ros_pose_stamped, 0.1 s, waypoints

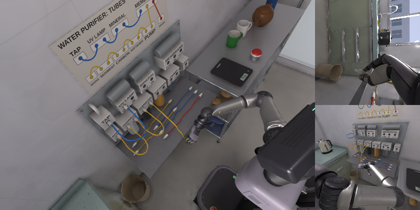R 416 -11 794, 42 39 -82, -46 87 18, 3, tips 13 28 104, 13 49 105, 6 38 53, -8 35 48. Base. Camera 211 270 1786, 43 -31 -85, -75 -65 -15
pose: {position: {x: 0.4157, y: -0.0108, z: 0.7936}, orientation: {x: -0.205, y: 0.930, z: 0.154, w: 0.262}}
gripper: {position: 0.0032}
thumb: {thumb_x: 0.0126, thumb_y: 0.0278, thumb_z: 0.1044}
index: {index_x: 0.0131, index_y: 0.0493, index_z: 0.1055}
middle: {middle_x: 0.0057, middle_y: 0.0379, middle_z: 0.0529}
ring: {ring_x: -0.0083, ring_y: 0.0349, ring_z: 0.0476}
base: {forward: 0.0000, left: 0.0000, turn_left: 0.000}

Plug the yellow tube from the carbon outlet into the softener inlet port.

pose: {position: {x: 0.4180, y: -0.0326, z: 0.8337}, orientation: {x: -0.267, y: 0.900, z: 0.114, w: 0.325}}
gripper: {position: 0.0000}
thumb: {thumb_x: 0.0144, thumb_y: 0.0420, thumb_z: 0.0998}
index: {index_x: 0.0162, index_y: 0.0362, index_z: 0.1001}
middle: {middle_x: 0.0057, middle_y: 0.0380, middle_z: 0.0525}
ring: {ring_x: -0.0083, ring_y: 0.0351, ring_z: 0.0472}
base: {forward: -0.0001, left: 0.0000, turn_left: 0.000}
